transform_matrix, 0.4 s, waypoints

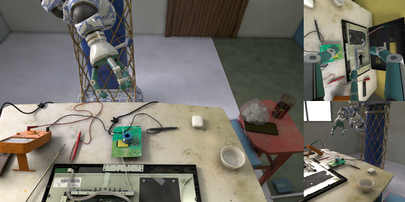R 726 222 287, 61 41 -68, 77 -53 36, 84, tips 0 -51 147, 43 25 147, -43 25 147. Camera 1216 318 749, -68 2 -73, 0 100 2
matrix: 0.209 0.766 0.608 0.726 0.742 -0.529 0.411 0.222 0.637 0.365 -0.679 0.287; gripper: 0.084; thumb: 0.000 -0.051 0.147; index: 0.043 0.025 0.147; middle: -0.043 0.025 0.147

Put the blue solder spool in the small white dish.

matrix: 0.210 0.766 0.608 0.726 0.742 -0.530 0.411 0.222 0.637 0.365 -0.679 0.189; gripper: 0.085
